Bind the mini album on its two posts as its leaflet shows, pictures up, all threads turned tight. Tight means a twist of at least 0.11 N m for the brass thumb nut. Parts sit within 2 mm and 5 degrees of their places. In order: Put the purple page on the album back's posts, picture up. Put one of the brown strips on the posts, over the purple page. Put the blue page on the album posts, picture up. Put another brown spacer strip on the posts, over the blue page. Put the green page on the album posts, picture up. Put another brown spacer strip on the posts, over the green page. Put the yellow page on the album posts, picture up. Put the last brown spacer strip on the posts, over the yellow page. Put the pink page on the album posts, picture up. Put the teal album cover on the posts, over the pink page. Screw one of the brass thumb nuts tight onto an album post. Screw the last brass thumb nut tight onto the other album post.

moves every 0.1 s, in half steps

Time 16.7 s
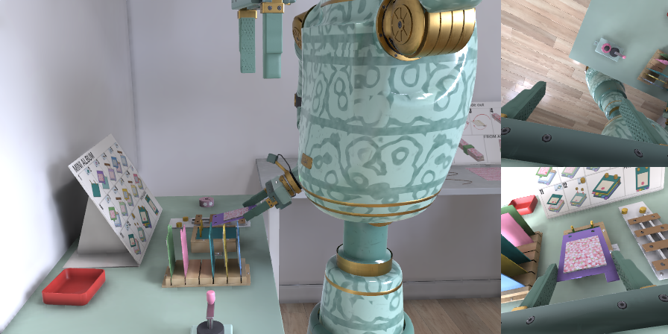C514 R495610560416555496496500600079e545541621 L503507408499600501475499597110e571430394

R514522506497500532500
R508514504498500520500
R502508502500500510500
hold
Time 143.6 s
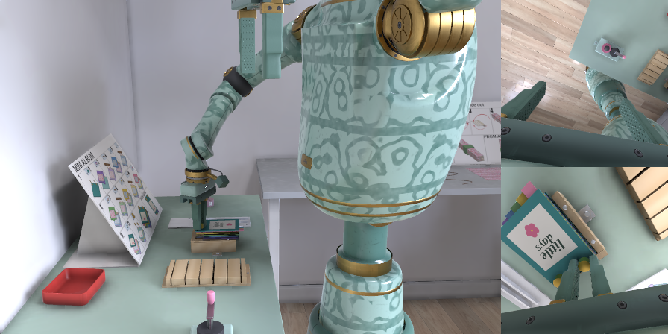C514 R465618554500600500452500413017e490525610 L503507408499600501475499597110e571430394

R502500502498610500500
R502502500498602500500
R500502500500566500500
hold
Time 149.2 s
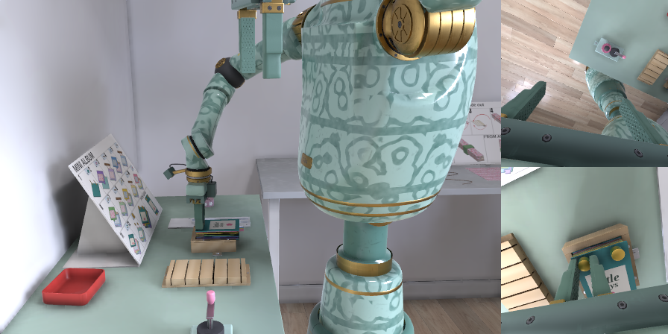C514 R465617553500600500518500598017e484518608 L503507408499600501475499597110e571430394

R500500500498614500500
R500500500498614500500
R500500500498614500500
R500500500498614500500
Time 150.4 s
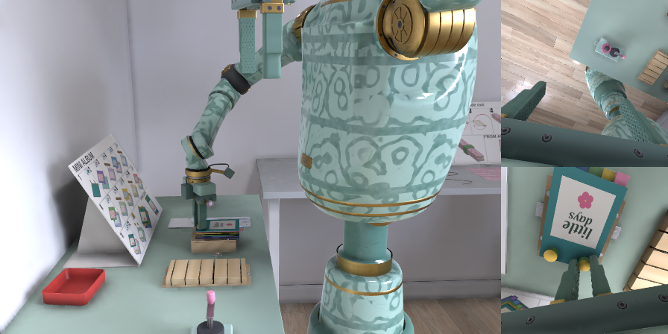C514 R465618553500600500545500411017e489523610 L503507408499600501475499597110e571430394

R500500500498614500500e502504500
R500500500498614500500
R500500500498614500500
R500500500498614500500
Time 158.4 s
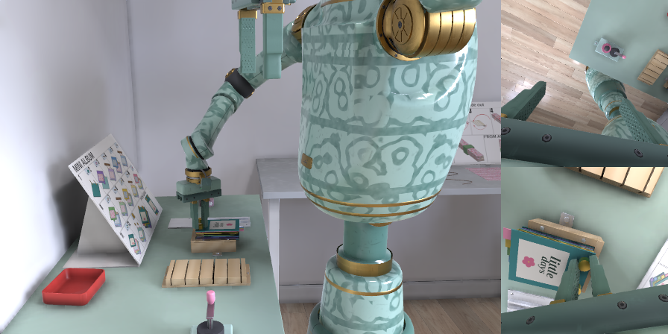C514 R465618553500600500411500454017e491526610 L503507408499600501475499597110e571430394

R500500502500544500500
R500500502500512500500
hold
hold
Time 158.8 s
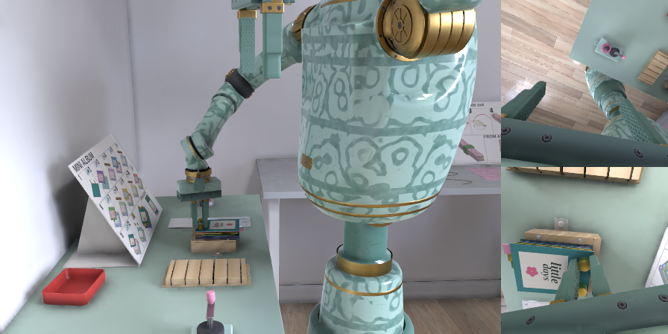C514 R465618553500600500407500464017e491526610 L503507408499600501475499597110e571430395

R500500502500498500510
R500500502500498500508
hold
hold
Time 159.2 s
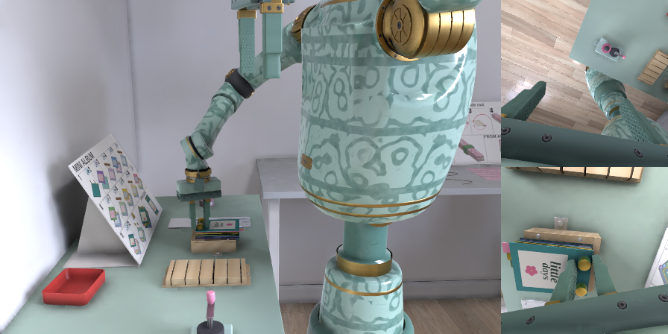C514 R465618554500600500407500464025e491526610 L503507408499600500475499597110e571430395

R500500498500474500500
R500500498500430500500
R500500500500398500500
R502500500500388500500
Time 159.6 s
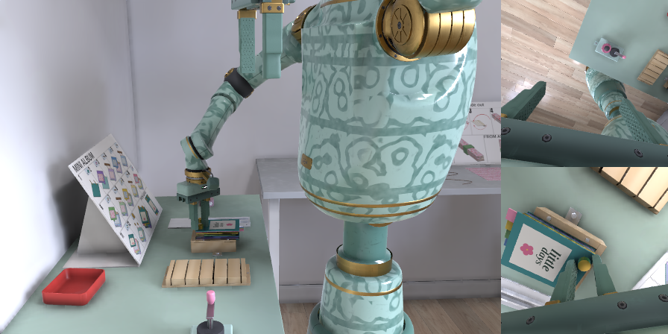C514 R465618554500600500438500421025e491526610 L503507408499600500475499597110e571430395

R502498500500386502500
R500498500500386502500
R500500500502386500500e490488496
R500500500502386500500
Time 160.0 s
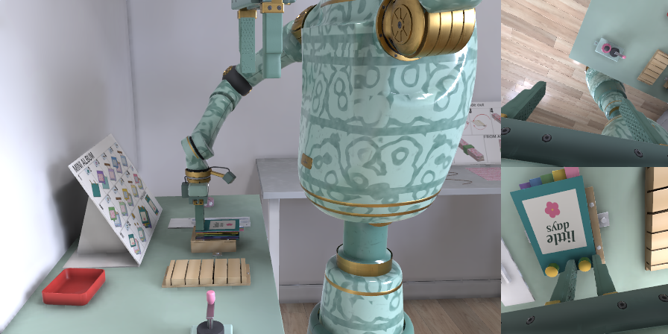C514 R465618553500600500517500401025e490524610 L503507408499600500475499597110e571430394

R500498500502386500500
R500500500500386500500
R500500500500386500500
R502500500502386500500
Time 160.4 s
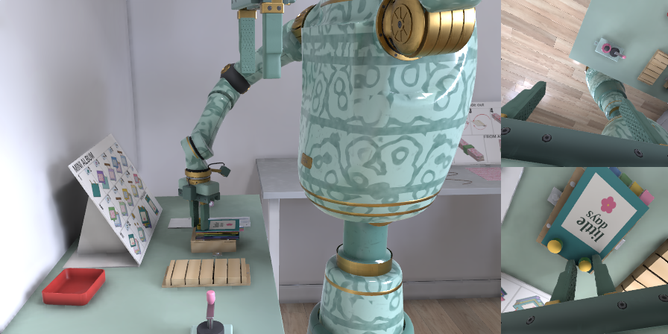C514 R465618554500600500584500446025e488523609 L503507408499600500475499597110e571430394

R500498500502384500500
R500498500500384500500e488488496
R502500500500386500500
R500498500500386500500
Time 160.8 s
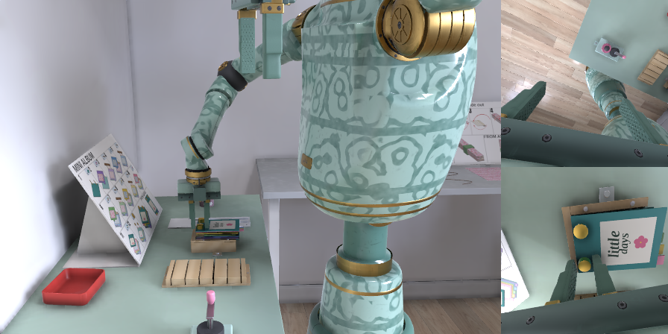C514 R465618553500600500596500527025e486521609 L503507408499600501475499597110e571430394

R500498500500386500500
R500500500500386500500
R502500500502386502500
R500498500500386502500
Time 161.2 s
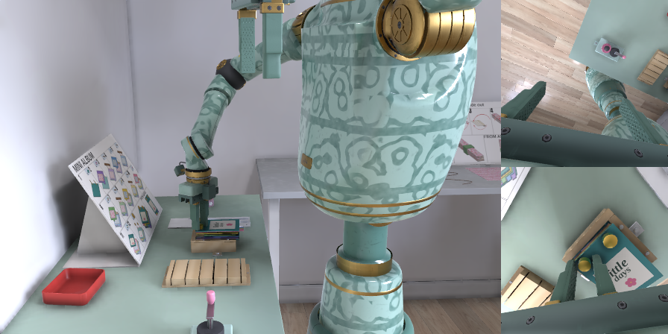C514 R465618553500600500545500589025e485520608 L503507408499600500475499597110e571430394

R500498500500386500500e490488496
R500500502502386500500
R500500500502386500500
R502500500500386500500
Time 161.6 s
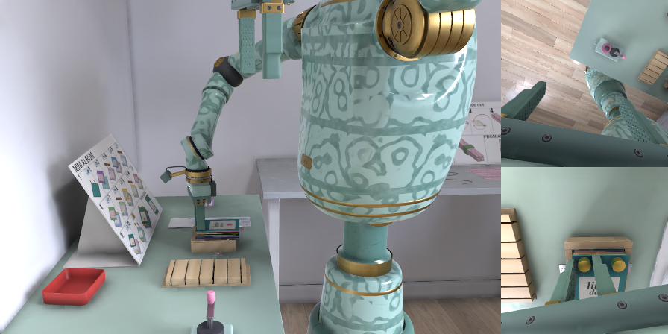C514 R465618553500600500464500593025e483518607 L503507408499600501475499597110e571430395

R502498500500386500500
R500498500500386500500
R500498500500386500500e490488494
R502500500500386500500
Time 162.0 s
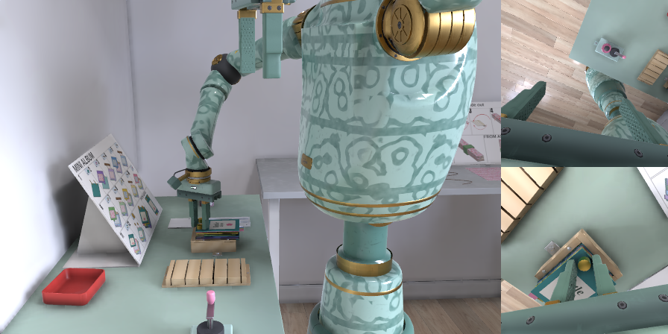C514 R465618554500600500407500536025e482516606 L503507408499600500475499597110e571430395

R500500498500410500500
R500500500500454500500
hold
hold
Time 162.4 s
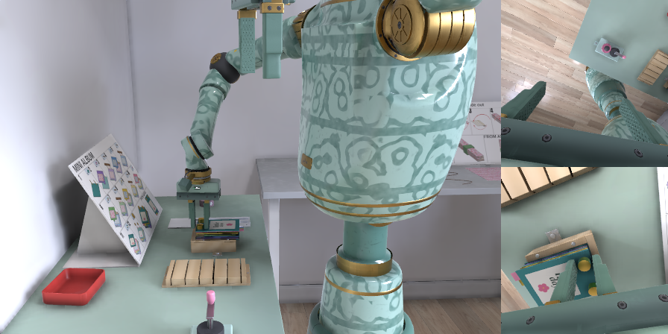C514 R465618554500600500400500506025e481515606 L503507408499600500475499597110e571430394

R500498500500500500475
hold
hold
hold
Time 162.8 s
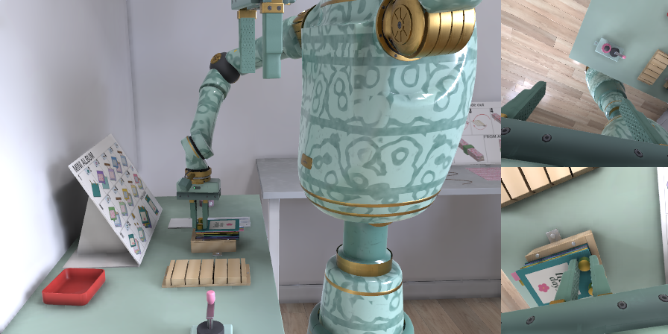C514 R465618554500600500400500506017e481515606 L503507408499600501475499597110e571430394

R500500500500526500500
R500500500500568500500
R500500500500598500500
R500500500500608500500
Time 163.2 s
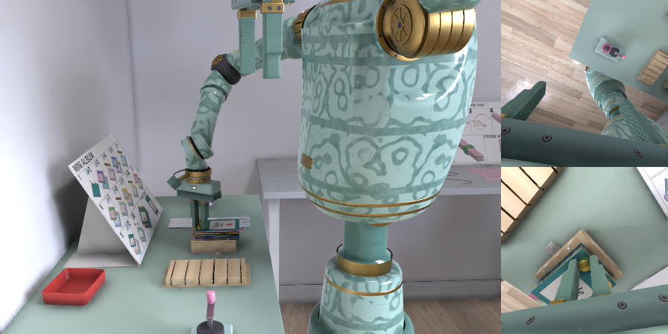C514 R465618554500600500416500554017e482516606 L503507408499600501475499597110e571430394

R500500500498610500500
R500500500498610500500
R500500500500608500500
R500500500500608500500e504504502
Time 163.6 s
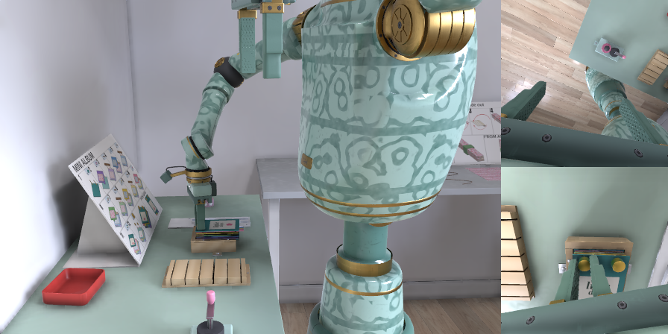C514 R465618554500600500480500598017e484518607 L503507408499600500475499597110e571430394

R500500500498610500500
R500500500498610500500
R500500500498610500500
R500500500500610500500
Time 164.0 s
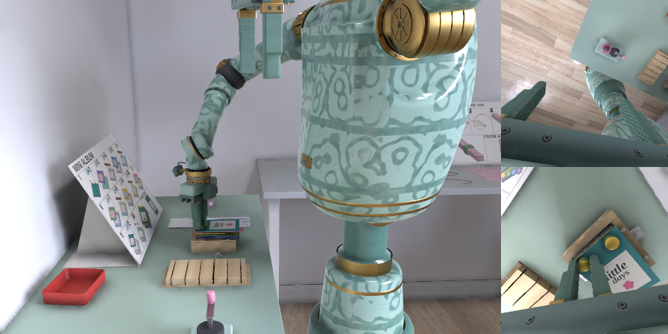C514 R465618554500600500557500583017e485519608 L503507408499600500475499597110e571430394

R500500500500610500500
R500500500500610500500e504504502
R500500500498612500500
R500500500498612500500
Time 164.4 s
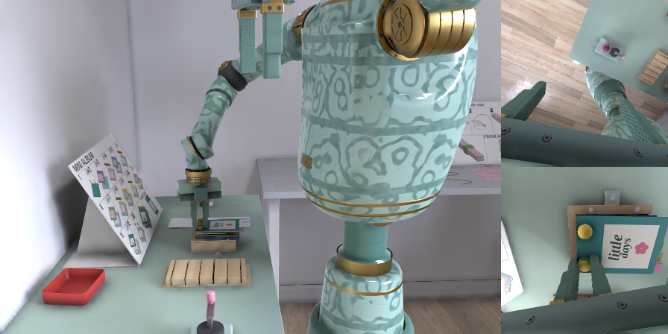C514 R465618554500600500599500517018e486521609 L503507408499600501475499597110e571430394

R500500500500610500500
R500500500500610500500
R500500500498612500500
R500500500498612500500e504504502
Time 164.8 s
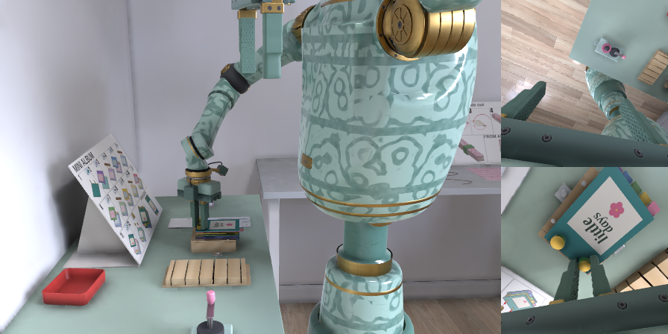C514 R466618554500600500581500441018e488523609 L503507408499600501475499597110e571430394

R500500500500610500500
R500500500500610500500
R500500500498610500500
R500500502498610500500
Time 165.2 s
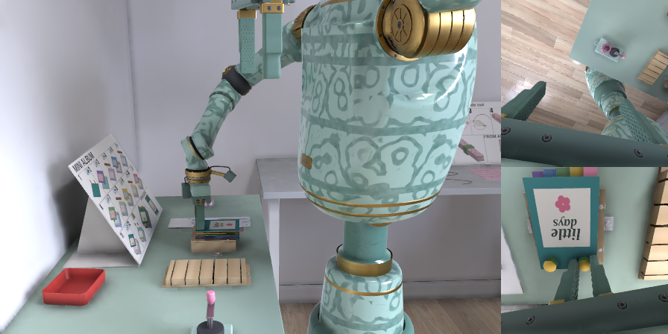C514 R465618553500600500524500403018e489524610 L503507408499600501475499597110e571430394

R500500502500612500500
R500500502500612500500
R500500500498586500500e502500500
R502500500498544500500
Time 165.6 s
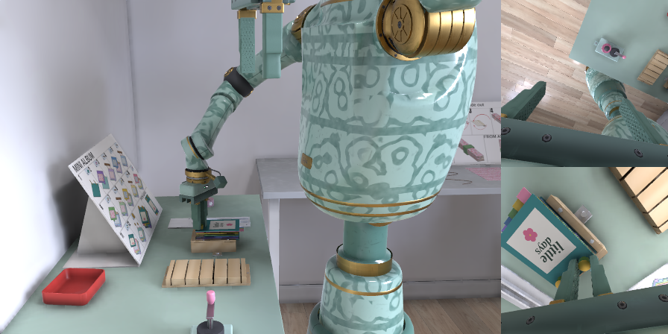C514 R465618554500600500449500414017e491525610 L503507408499600500475499597110e571430394

hold
hold
hold
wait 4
R502500500500500500515
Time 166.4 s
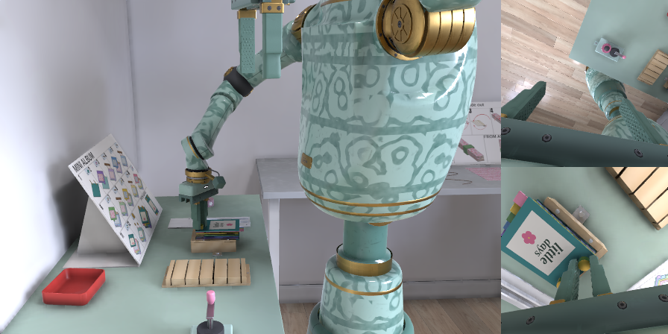C514 R465618554500600500447500415017e490525610 L503507408499600501475499597110e571430394

hold
hold
hold
R500488500500500500507
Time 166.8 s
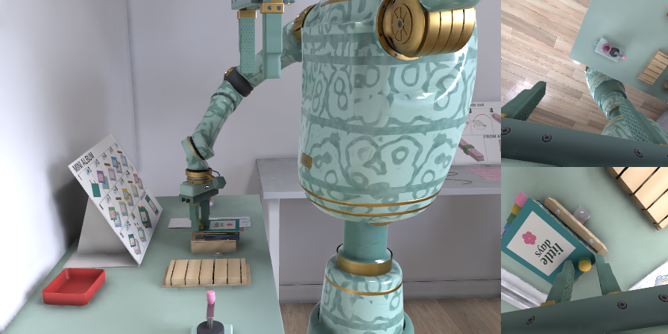C514 R466618554500600500447500415032e490525610 L503507408499600501475499597110e571430394

R502472500
R504452510500500500513
R507436528
R513428548500500500512
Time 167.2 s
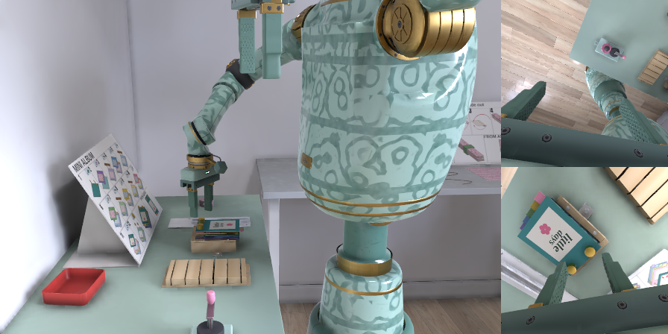C514 R467607557500600500447499415064e492520615 L503507408499600501475499597110e571430394

R519430564
R520434572500500498511
R522438574
R519446564502500500505
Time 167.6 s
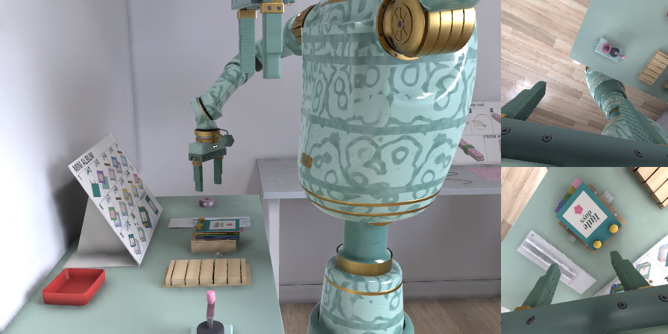C514 R471593572500600500447500415080e501507627 L503507408499600501475499597110e571430394

R513460548
R507478528
R504492512
R502498502
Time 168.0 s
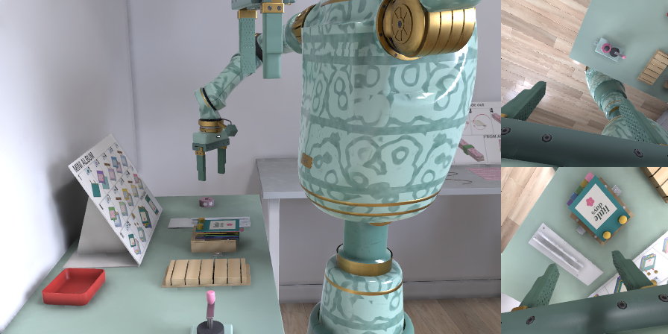C514 R472589577500600500447500415080e507501632 L503507408499600501475499597110e571430394

hold
hold
hold
hold
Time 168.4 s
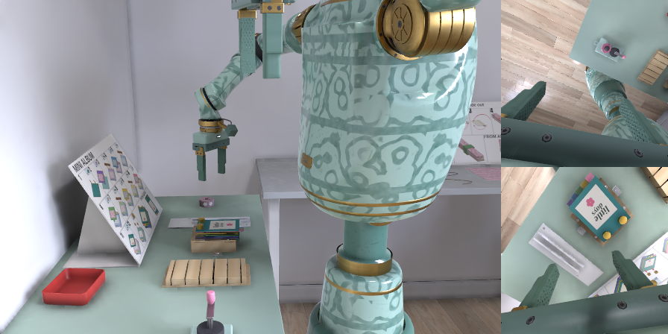C514 R472589577500600500447500415080e507501632 L503507408499600500475499597110e571430394

hold
hold
hold
hold
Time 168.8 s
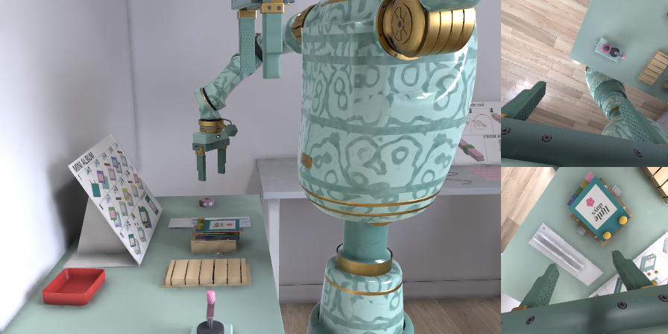C514 R472589577500600500447500415080e507501632 L503507408499600500475499597110e571430394

done
